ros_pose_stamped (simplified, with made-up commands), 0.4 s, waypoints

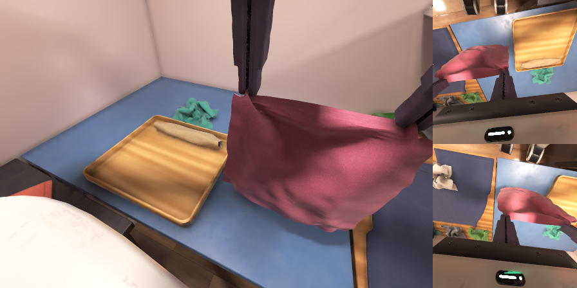R 392 -50 294, 28 4 -96, -13 99 0, 2. L 371 133 293, 28 3 -96, -12 99 0, 2. Base. Head 32 42. Camera 141 44 397, 63 39 -67, 53 -85 0
right_pose: {position: {x: 0.3922, y: -0.0502, z: 0.2936}, orientation: {x: -0.062, y: 0.988, z: 0.010, w: 0.141}}
right_gripper: {position: 0.0025}
left_pose: {position: {x: 0.3705, y: 0.1327, z: 0.2931}, orientation: {x: -0.059, y: 0.988, z: 0.007, w: 0.140}}
left_gripper: {position: 0.0024}
base: {forward: 0.0000, left: 0.0000, turn_left: 0.000}
head: {pan: 0.558, tilt: 0.733}

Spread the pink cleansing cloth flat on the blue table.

right_pose: {position: {x: 0.3924, y: -0.0504, z: 0.2935}, orientation: {x: -0.062, y: 0.988, z: 0.009, w: 0.141}}
right_gripper: {position: 0.0036}
left_pose: {position: {x: 0.3707, y: 0.1328, z: 0.2930}, orientation: {x: -0.059, y: 0.988, z: 0.007, w: 0.140}}
left_gripper: {position: 0.0036}
head: {pan: 0.561, tilt: 0.733}
